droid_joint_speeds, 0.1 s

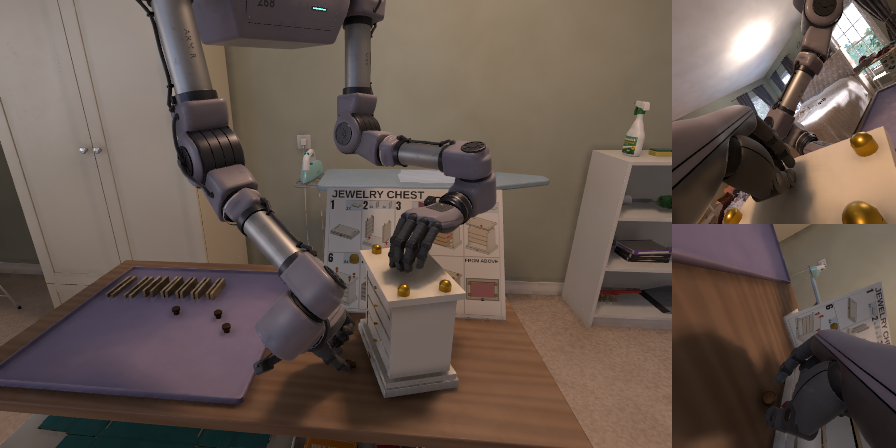R joints 4 -3 61 45 -90 -163, 296 -98 855, 23 48 -85, -81 58 11, 17, tips 15 24 124, 22 68 125, 5 44 74, -11 40 66, -27 37 59. L joints -1 -7 91 66 -94 -91, 346 1 1029, -3 -58 -81, 5 81 -58, 1, tips 16 -40 123, 21 -56 125, 5 -56 125, -12 -56 122, -30 -58 110. Torso joints 734. Base. Camera 716 -491 1329, -69 63 -35, 68 73 -2

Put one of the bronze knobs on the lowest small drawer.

[0.16, -0.03, -0.40, -0.01, 0.19, -0.15, 0.83, 0.000, 0.000, 0.000, 0.000, 0.000, 0.000, 0.000, 0.000, 0.000, 0.000, 0.000, 0.000, 0.000, 0.000, 0.000, 0.00, 0.00, 0.00, 0.00, 0.00, 0.00, 0.65, 0.000, 0.000, 0.000, 0.000, 0.000, 0.000, 0.000, 0.000, 0.000, 0.000, 0.000, 0.000, 0.000, 0.000, 0.000, 0.000, 0.000, 0.000, 0.00]
